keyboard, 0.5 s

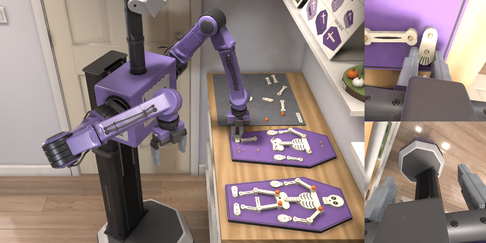R -51 860 997, 0 100 0, -78 0 -63, 94. L 236 1119 1428, 0 100 0, -100 0 -1, 23. Base. Camera 1146, -1 59 81, 100 1 0

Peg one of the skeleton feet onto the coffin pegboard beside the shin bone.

L> z15
